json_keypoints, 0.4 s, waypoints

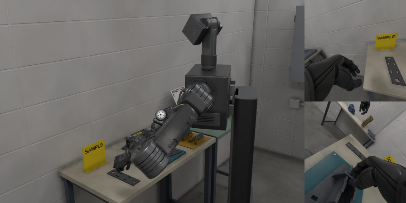R 403 -281 84, 3 0 -100, 44 90 1, 8, tips 13 29 105, 20 50 106, 6 51 105, -8 36 47, -18 35 43. L 401 153 190, 7 -44 -89, -98 -19 1, 14, tips 13 -26 104, 20 -52 105, 5 -52 105, -9 -33 56, -18 -33 50. Base. Camera -82 1283 870, 28 -92 -29, -96 -28 -3
{"right": {"points": [398.6, -280.5, 204.1, 396.5, -293.4, 84.0, 408.9, -268.3, 84.4], "thumb": [12.9, 29.4, 104.9], "index": [20.5, 49.5, 105.7], "middle": [6.0, 50.6, 104.8], "ring": [-8.3, 35.9, 47.1], "little": [-18.2, 35.2, 42.8]}, "left": {"points": [392.5, 205.8, 297.7, 384.7, 149.7, 190.5, 417.8, 156.0, 190.1], "thumb": [12.8, -26.0, 104.1], "index": [20.1, -52.4, 105.3], "middle": [5.4, -52.1, 105.2], "ring": [-8.6, -33.5, 55.7], "little": [-17.6, -33.0, 49.8]}, "base": [0.0, 0.0, 0.000]}

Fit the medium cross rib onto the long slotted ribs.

{"right": {"points": [386.8, -297.0, 249.1, 380.1, -315.0, 128.9, 401.3, -279.8, 129.5], "thumb": [12.9, 22.5, 104.1], "index": [20.4, 56.5, 104.8], "middle": [5.0, 56.5, 105.4], "ring": [-8.3, 34.4, 51.6], "little": [-17.8, 33.7, 48.6]}, "left": {"points": [392.1, 206.1, 297.6, 384.1, 149.7, 190.6, 417.6, 156.1, 190.2], "thumb": [13.2, -25.8, 104.5], "index": [20.0, -52.9, 105.1], "middle": [5.5, -52.2, 105.1], "ring": [-8.7, -33.3, 55.7], "little": [-17.3, -33.1, 49.8]}, "base": [0.0, -0.2, 0.000]}
